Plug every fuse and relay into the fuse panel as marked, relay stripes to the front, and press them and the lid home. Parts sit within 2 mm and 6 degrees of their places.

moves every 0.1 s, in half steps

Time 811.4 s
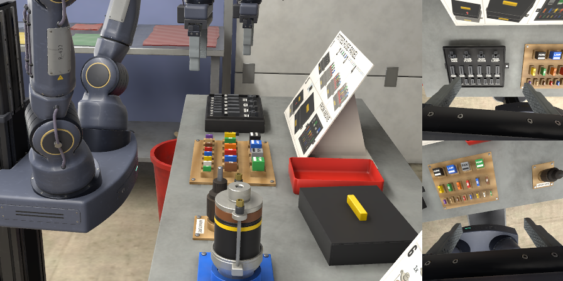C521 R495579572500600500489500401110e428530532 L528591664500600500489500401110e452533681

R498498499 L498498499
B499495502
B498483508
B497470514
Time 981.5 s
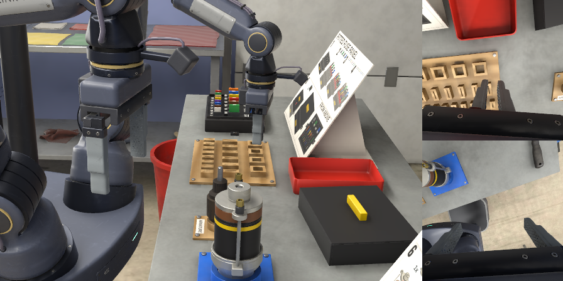C521 R473578425500600500473500404110e399532447 L530622569500600500479500402016e463532595

L506498492500506500530
L515498480500512500500
L524500469500520500500
L529500460500524500500
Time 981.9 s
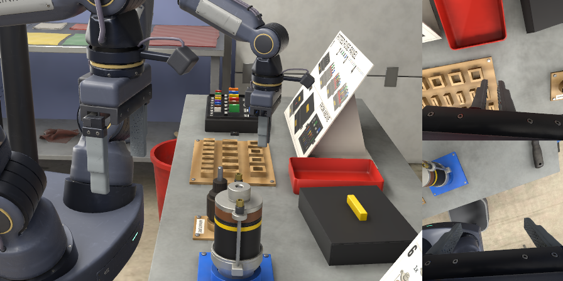C521 R473578425500600500473500404110e399532447 L534622564500600500468500405024e467532594

L538500451500530500500
L542498446500534500500
L546498441500536500500
L549500440498536499500
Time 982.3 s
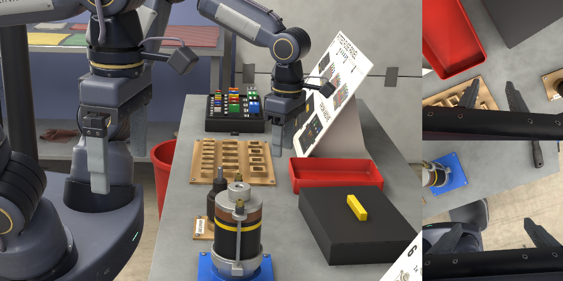C521 R473578425500600500474500404110e399532447 L543622552499600500446500416046e479535589

L549500438499538497500
L547498439501538498500
L547498437500538500500
L549500438498538499500
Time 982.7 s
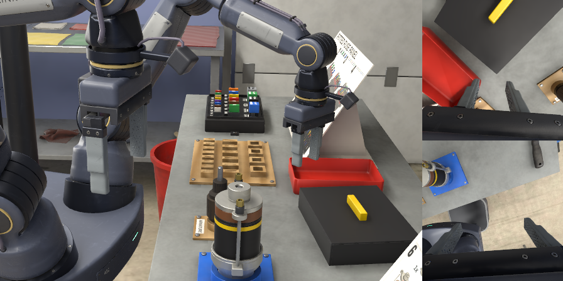C521 R473578425500600500474500404110e399532447 L554622539499600500425500434046e491540582

L550500436498538499500
L549498438501538498500
L549500440501538498500
L546502441498536499500
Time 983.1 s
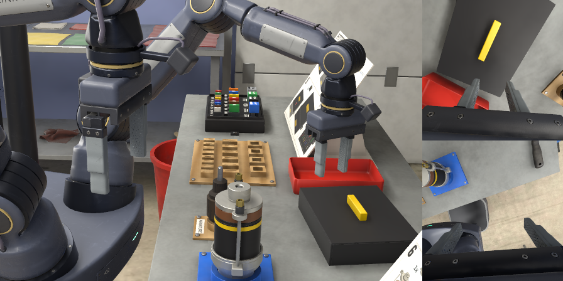C521 R473578425500600500474500404110e399532447 L565623525500600500409500458046e502548573

L542504446498532499500
L539504453500530500500
L531506461501526498500
L527510466499522497500
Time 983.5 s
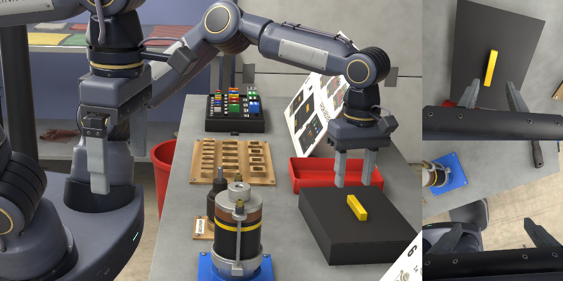C521 R473578425500600500474500404110e399532447 L573624515500600500402500478046e510557563

L519512475498518499500
L514514482500514500500
L508514490500510500500
L504510495500506500500
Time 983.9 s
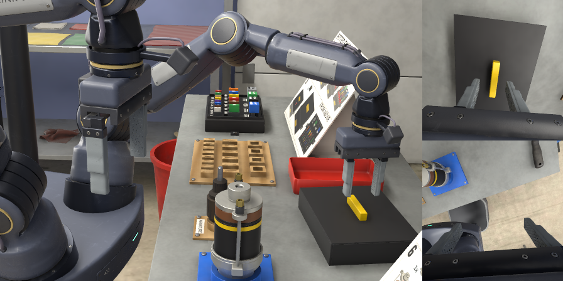C521 R473578425500600500474500404110e399532447 L576627512499600500401500487046e513562559

L500506500498504499500
hold
hold
L499498502
L499500502
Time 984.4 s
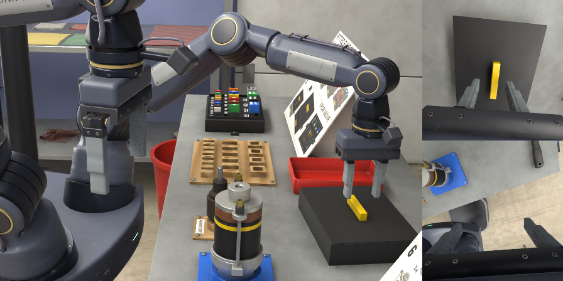C521 R473578425500600500473500404110e399532447 L576628512500600500401500489046e513562559

L493510506
L490520509
L491528507
L497530503500502500500
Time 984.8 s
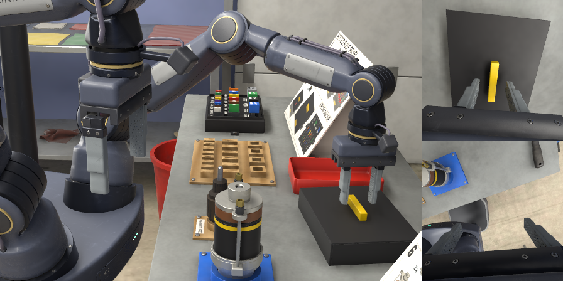C521 R473578425500600500474500404110e399532447 L575631513500600500401500488046e513562560

L497526501
L497518501
L497508501
hold
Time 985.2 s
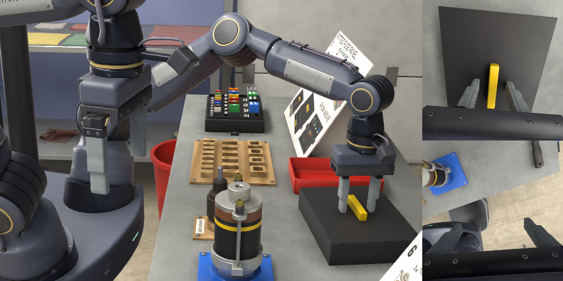C521 R473578425500600500474500404110e399532447 L574636513500600500401500489046e514563560

L499498502
hold
L499498502501500498460
L497498501501500498460
L497498501500500500460
hold
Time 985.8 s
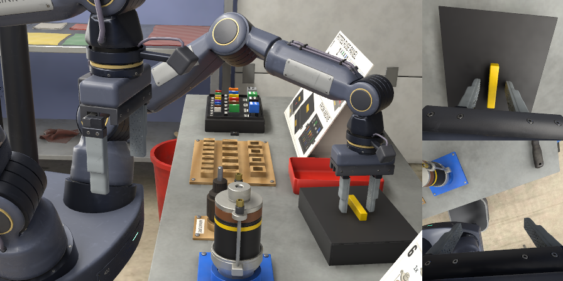C521 R473578425500600500474500404110e399532447 L575636513500600500401500489036e514562560

L499498502500500500460
L499498502500500500471
hold
hold
L497496501
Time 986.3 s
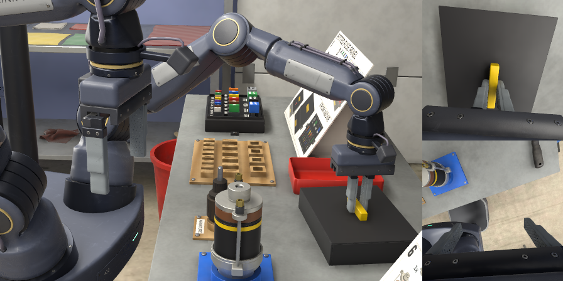C521 R473578425500600500474500404110e399532447 L575636513500600500401500489013e514563560

L497480501
L497462501
L497442501
L497430503
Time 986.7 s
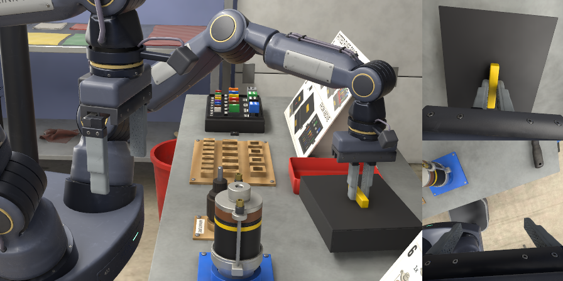C521 R473578425500600500474500404110e399532447 L574627513500600500401500489013e513561560

L483420515
L465418531
L444436552500502500500
L430458571
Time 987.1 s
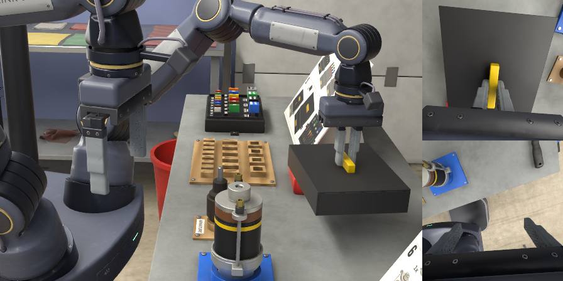C521 R473578425500600500474500404110e399532447 L566613521500600500400500490013e505552566

L425478582500502500500
L427490587
L430496590499502502500
L435496594
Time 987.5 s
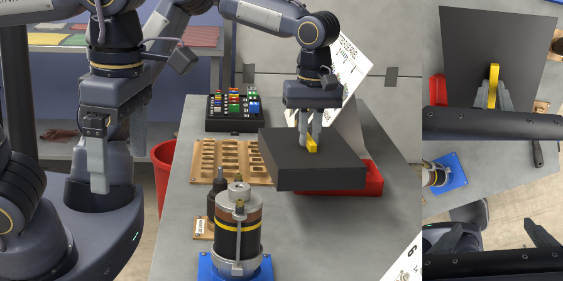C521 R473578425500600500474500404110e399532447 L551611539500600499400500492013e490540583

L441498597502504501500
L444498598
L451498599
L454498602499502502500
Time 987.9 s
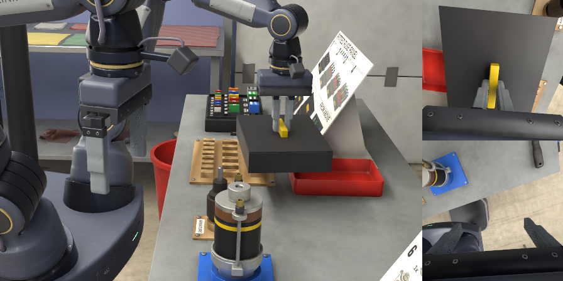C521 R473578425500600500474500404110e399532447 L541611557501600500400501493013e474534594

L458498606
L460496607500502500500
L466496609
L470498609502502501500
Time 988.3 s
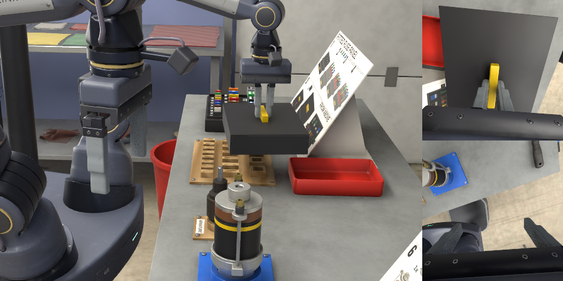C521 R473578425500600500474500404110e399532447 L532611583500600499400500495013e459532598

L475498609502502501500
L476498611
L478498610500502500500
L482498612
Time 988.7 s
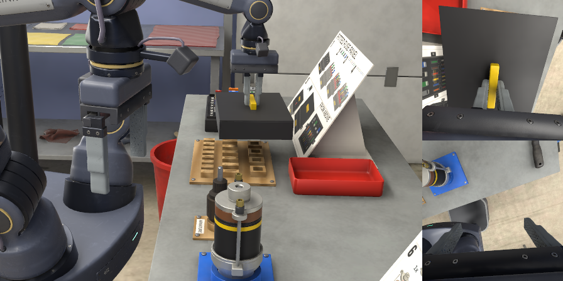C521 R473578425500600500474500404110e399532447 L528611606500600499400500497013e453531598

L485498611500502500500
L487498611
L487498609503502499500
L488498612503502499500
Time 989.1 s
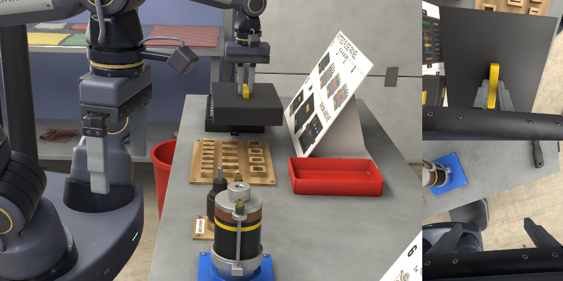C521 R473578425500600500474500404110e399532447 L525611630500600500400500498013e455531599

L489498610
L491498611500502500500
L491498611
L491498611502502501500
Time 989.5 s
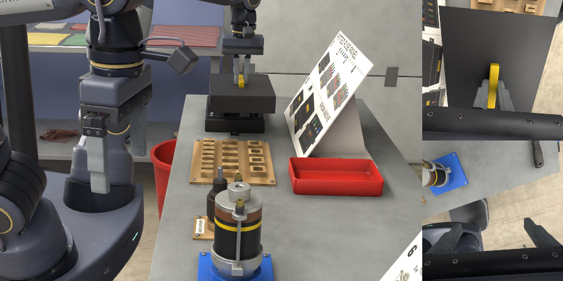C521 R473578425500600500474500404110e399532447 L523611651500600499400500499013e464535603

L490502608502502501500
L491506605501502498500
L491512596501502498500e533542551
L491518580
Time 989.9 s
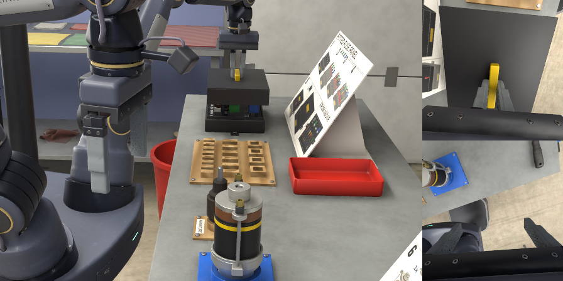C521 R473578425500600500474500404110e399532447 L521613675500600499400500501013e473543613

L493530553
L497538529
L498534510
L497522501
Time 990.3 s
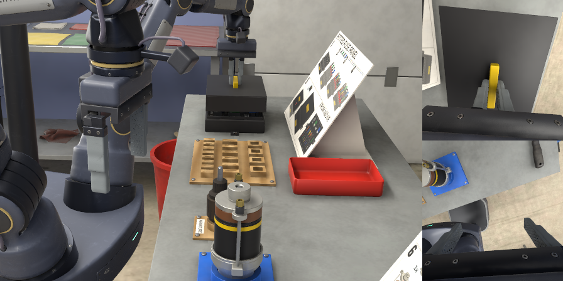C521 R473578425500600500474500404110e399532447 L521620681500600500400500501013e476548618

L497510497500502500500
hold
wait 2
L498496499
L498498499
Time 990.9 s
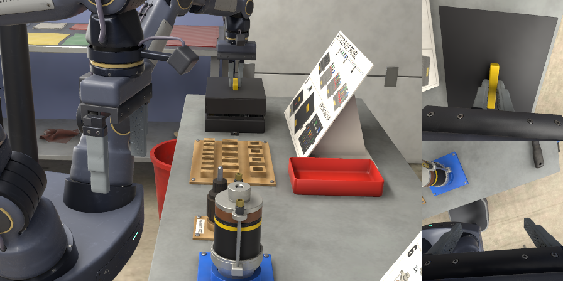C521 R473578425500600500474500404110e399532447 L521622681500600500400500502013e477548618

L496506498
L497510497
L499510497
L498508499
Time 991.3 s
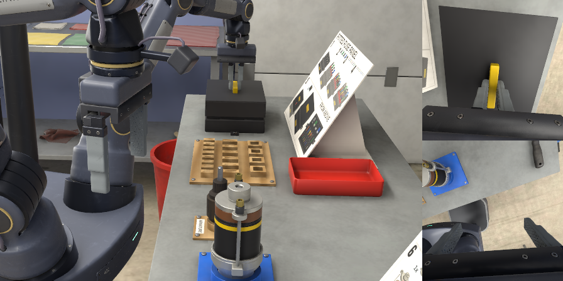C521 R473578425500600500474500404110e399532447 L521624681500600500400500502013e477548618

L498512499
L498514499
L498518499
L498526499
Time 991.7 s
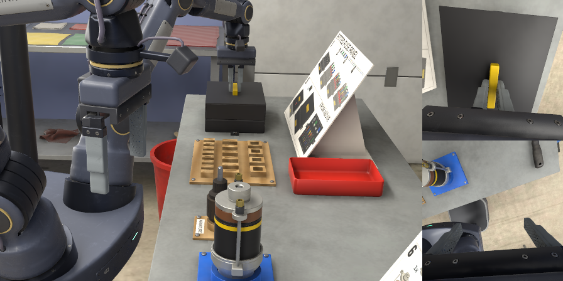C521 R473578425500600500474500404110e399532447 L521626681500600500400500502013e477549619

L498530499
L498532499
hold
hold
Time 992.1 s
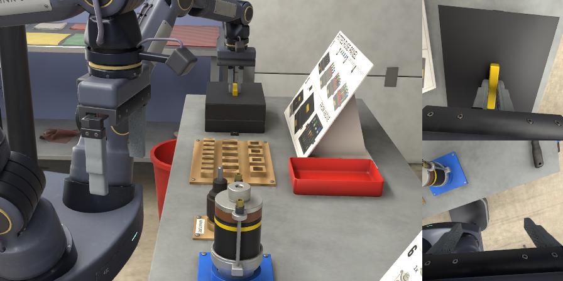C521 R473579425500600500473500404110e399532447 L521626681500600501400500502013e477549619

hold
L498510499
L498496499
L498492499
hold
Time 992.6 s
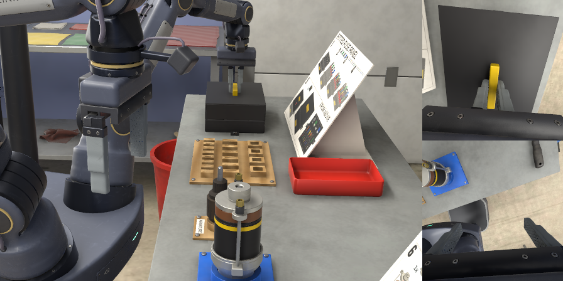C521 R473578425500600500473500404110e399532447 L521626681500600500400500502013e477549618

hold
hold
L498492499500500500533
hold
hold
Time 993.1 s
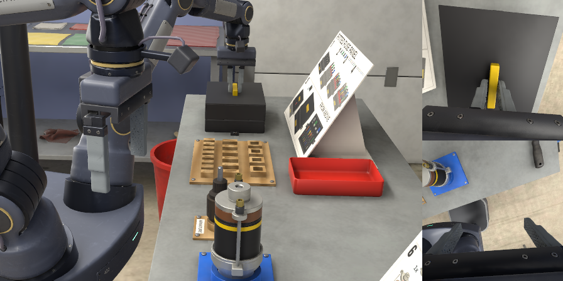C521 R473578425500600500474500404110e399532447 L521626681500600501400500502025e477549618

hold
hold
hold
L496490498
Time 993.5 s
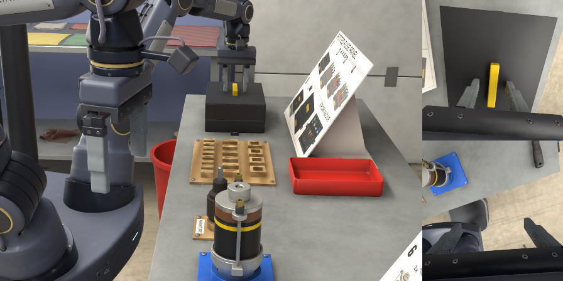C521 R473578425500600500474500404110e399532447 L521625681500600500400500502046e477549618

L496472498
L499452497
L499434497
L495422496
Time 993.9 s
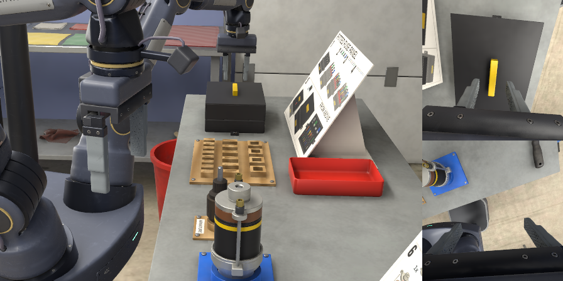C521 R473578425500600500474500404110e399532447 L521614681500600500400500502046e476547617

L492414492
L488422482
L481436473
L476458469
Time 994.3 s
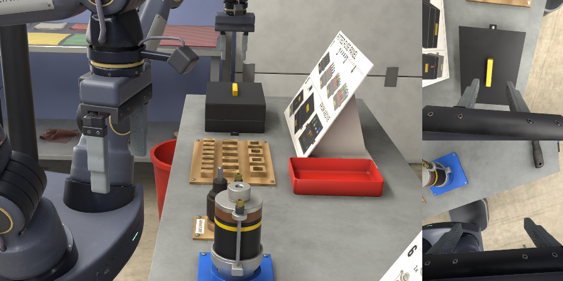C521 R473578425500600500474500404110e399532447 L518600676500600500400500502046e472543614

L474478468
L480492475
L490496487
hold
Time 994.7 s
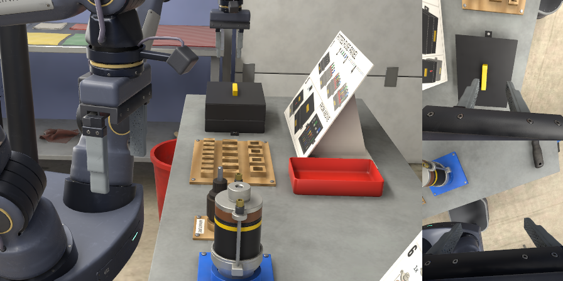C521 R473578425500600500474500404110e399532447 L515598672500600500400500502046e468539610

hold
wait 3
L497498497
hold
hold
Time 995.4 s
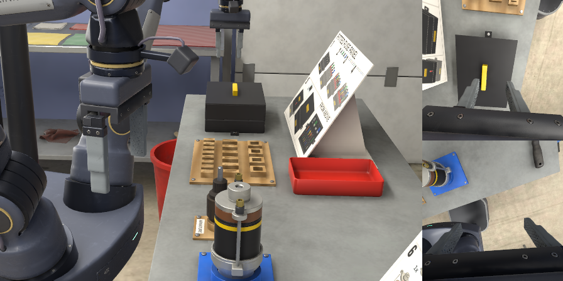C521 R473578425500600500474500404110e399532447 L515598672500600500400500502046e468539610

hold
hold
hold
hold
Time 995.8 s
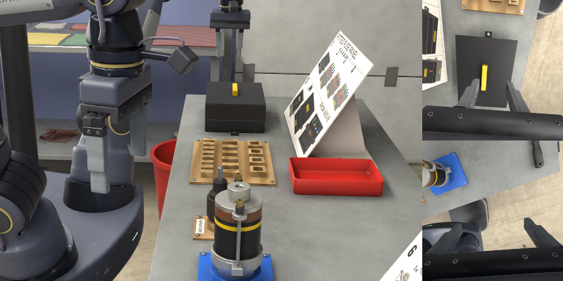C521 R473578425500600500474500404110e399532447 L515598672500600500400500502046e468539610

hold
hold
hold
hold
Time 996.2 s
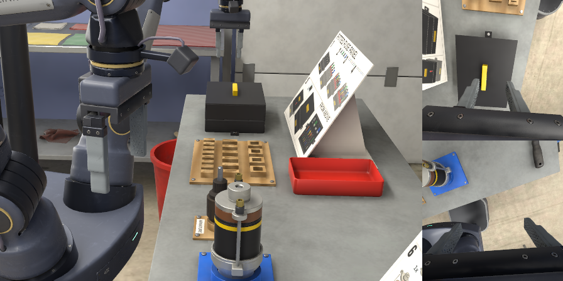C521 R473578425500600500474500404110e399532447 L515598672500600500400500502046e468539610

done
